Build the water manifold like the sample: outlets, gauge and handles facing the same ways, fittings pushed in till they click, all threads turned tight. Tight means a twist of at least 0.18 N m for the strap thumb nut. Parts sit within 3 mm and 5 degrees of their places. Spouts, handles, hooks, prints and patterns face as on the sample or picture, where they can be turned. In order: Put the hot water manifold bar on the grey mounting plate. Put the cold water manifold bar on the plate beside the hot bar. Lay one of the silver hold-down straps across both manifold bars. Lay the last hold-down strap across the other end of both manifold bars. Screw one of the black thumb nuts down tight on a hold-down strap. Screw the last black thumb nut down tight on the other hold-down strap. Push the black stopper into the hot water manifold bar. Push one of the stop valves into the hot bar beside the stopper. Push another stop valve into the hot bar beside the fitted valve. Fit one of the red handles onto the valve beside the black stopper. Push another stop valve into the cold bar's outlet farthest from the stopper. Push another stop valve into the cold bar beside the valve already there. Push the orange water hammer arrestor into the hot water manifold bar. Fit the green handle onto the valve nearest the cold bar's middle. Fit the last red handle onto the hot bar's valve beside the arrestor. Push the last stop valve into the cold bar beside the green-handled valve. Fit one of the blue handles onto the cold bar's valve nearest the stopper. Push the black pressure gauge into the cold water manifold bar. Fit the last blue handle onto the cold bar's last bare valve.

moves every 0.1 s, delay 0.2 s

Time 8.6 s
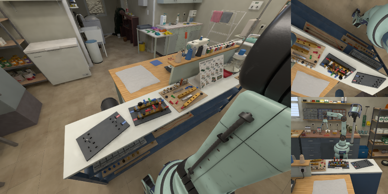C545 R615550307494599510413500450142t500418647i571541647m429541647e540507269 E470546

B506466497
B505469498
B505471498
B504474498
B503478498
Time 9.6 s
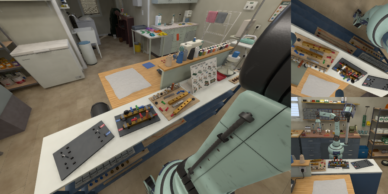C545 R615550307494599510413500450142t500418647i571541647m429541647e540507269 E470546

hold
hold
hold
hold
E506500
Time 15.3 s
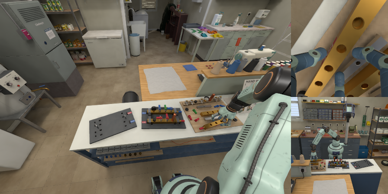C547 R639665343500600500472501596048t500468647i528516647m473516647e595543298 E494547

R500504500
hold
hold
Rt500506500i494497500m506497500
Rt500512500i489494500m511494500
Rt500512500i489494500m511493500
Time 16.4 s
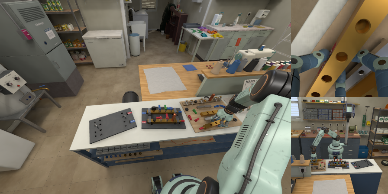C547 R639671343500600500472500596031t500473647i517513646m483513646e596546300 E494547

R500473500t500537478i482476483m513477487
R500459500t500535480m512476487
R500450500t500535479i483475482m512475486
R500446501
R498447500i484474481m510475485
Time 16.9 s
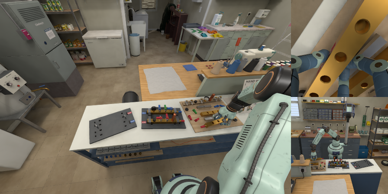C547 R639661343500600500472500596019t500474646i508512642m496512640e594541297 E494547

R491448501i484474482m509474486
R481453501
R467466502t500537478i486474483m507474487
R456479503
R450492503i488473483m506474488
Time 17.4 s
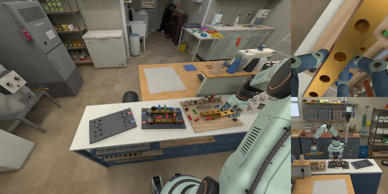C547 R635634343500600500472500596019t500473646i507511642m496511641e584528288 E494547

R449499503500499500500t500538477i489473483m505473488
R449502503i489473484m504473489
R449502503i490473484m503473489
R449503502i491472484m502473489
R448503503500499501500
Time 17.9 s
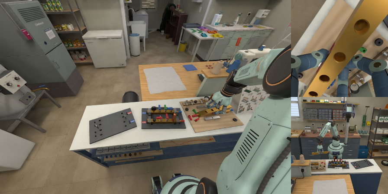C547 R609631345501600500471500596018t500472646i507510642m495510641e570520284 E494547

R449502503
R449502503
R449502503499499500500
R449502503
R449502502500499501500
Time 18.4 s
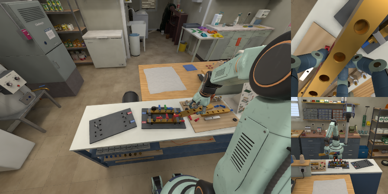C547 R581633347501600500470500595018t500472646i507510642m495510641e560517282 E494547

R449502503t500539475i492472485m502473490
R449502503500499501500
R449503503
R449503503
R450502503500499500500
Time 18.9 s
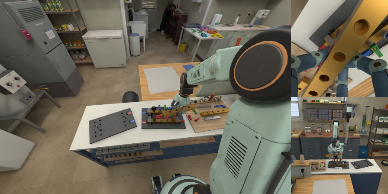C547 R553635349501600500469500595018t500472646i508510642m495510641e551517282 E494547

R449502503
R449502503500499501500m501474491
R449502503
R449503503500499501500
R449503503
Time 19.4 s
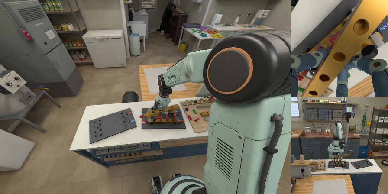C547 R528638350502600500467501595018t500472646i508510642m495509641e541520286 E494547

R449502503
R449502503500499501500
R450502503
R450502503500499500500
R449502503
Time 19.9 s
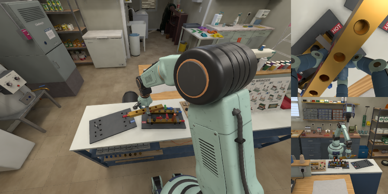C547 R497640352501600500466500594018t500472646i508510642m495509641e529526291 E494547

R449503503
R450502503500499501500
R450502503
R450502503
R449503503
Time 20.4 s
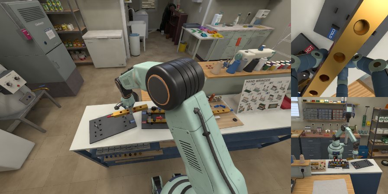C547 R472643354501600500465500594018t500472646i508510642m495509641e514536295 E494547

R449503503500499500500
R450507502
R454513502500499501500i492473486
R463524502
R476531502
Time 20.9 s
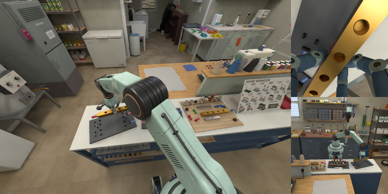C547 R442646356502600500464501593018t500472646i508510642m495509641e498553299 E494547

R487531501
R496524501
R500512500
R501502500
hold
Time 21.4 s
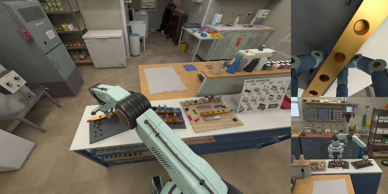C547 R429662357501600500463501593018t500472646i508510642m495509642e489570301 E494547

hold
hold
R500499499500500499500
R500501497500499497500
R500502496500498497500
R500502496501499497500
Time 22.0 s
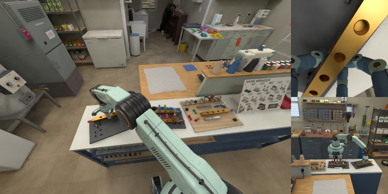C547 R429663357501600500463500593018t500472646i508510642m495509642e489571301 E494547

R500503498
R500504499
R500505500
R500505500
R500506499
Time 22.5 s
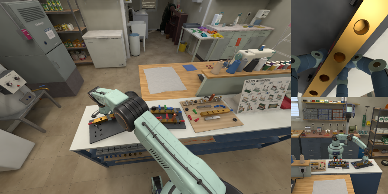C547 R429666355505600501462501592018t500472646i508510642m495509642e487574301 E494547

R500506499
R501503500499499500500
R501503500
hold
hold
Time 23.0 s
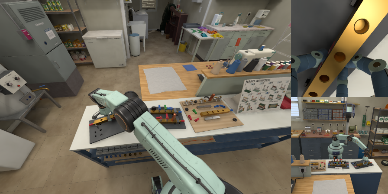C547 R429669356505600501461501592018t500472646i508510642m495509642e486576301 E494547

R501499500
R501495500
R501491500500500500500
R500488500
R500487500
R500488500
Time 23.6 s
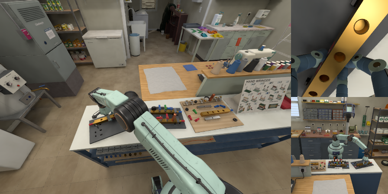C547 R429667355505600501461501592018t500472646i507510642m494509642e487575301 E494547

R500492500
R500496499
hold
hold
R500501500
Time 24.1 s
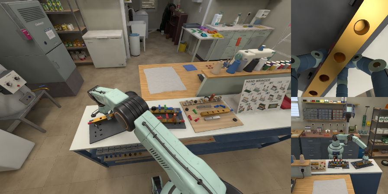C547 R429664355505600501461501592018t500471646i507510642m494509642e487573301 E494547

R500505499
R500507499
R500507500
R500507500
R501507500
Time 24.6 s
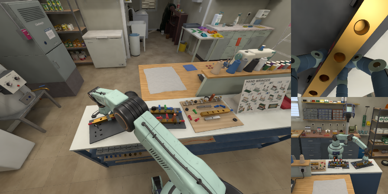C547 R429666355505600501461501592018t500471646i507510642m494509642e487574301 E494547

hold
R501501500
hold
hold
R501502500t500522490i493488493m503488495
Rt500499500i499500500m501500500
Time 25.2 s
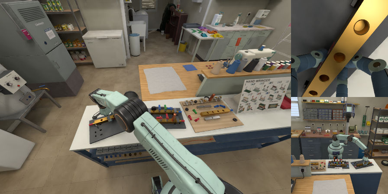C547 R429670356505600501461501592019t500471646i508510642m495510642e486576301 E494547

Rt500498500i502501500m498501500
Rt500496500i504502500m496502501
Rt500494500i513505502m484506503
Rt500493500i519506503m479508504
Rt500497500i517505503m482505503
Rt500503500i509502502m490502502
Rt500505500m496499501
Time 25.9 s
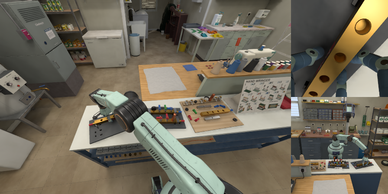C547 R429670355505600501461501592044t500463646i522515645m479516645e486577301 E494547

Ri503500502
hold
Ri504501501
Ri504501501
R499494500i505501501
R500482500
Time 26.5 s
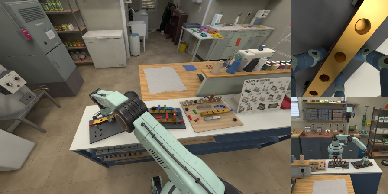C547 R429670356505600501461501592047t500467646i526516646m472516646e486576301 E494547

R504469500i501500500
R511460500i499500500
R524460501500505500500
R540467502500512500500i498500500
R553478503499518500500
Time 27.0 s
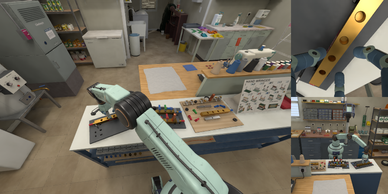C547 R431658355505600501461501592050t500467646i530516647m472516646e489567300 E494547

R560489503499521500500
R563495504500523500500
R562496504500524500500
R562496503500526500500
R563497503499527500500
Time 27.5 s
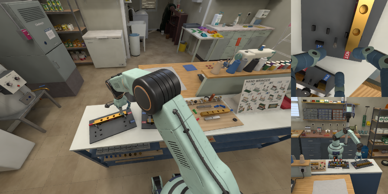C547 R462647357504600499498501600049t500467646i528516647m472516646e507544299 E494547

R563497503499528500500
R562497504500529500500
R562497504500530499500
R562497503500531499500
R563497503500532500500
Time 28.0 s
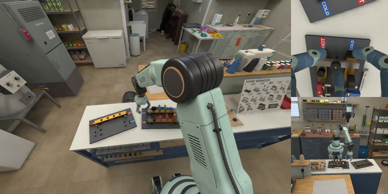C547 R496646358502600498549501587049t500467646i528516647m472516646e525532298 E494547

R562497503500531500500
R563497503500532499500
R563497503500533499500
R563497503501533499500
R562497503501532499500
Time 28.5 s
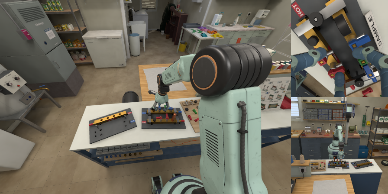C547 R531644360500600497590502544049t500467646i528516647m472516646e541527296 E494547

R562497504500532499500
R561497503500532499500
R562497503500532499500
R562497503500532499500
R563497503501532499500
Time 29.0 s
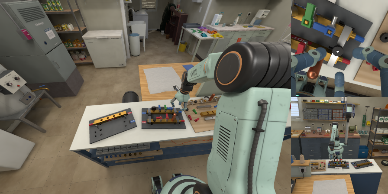C547 R565642361498600498599501484049t500467646i528517647m472516646e555526295 E494547

R561498503501530499500
R562497503500529499500
R563497503500528499500
R562498504500527499500
R562498503500526499500
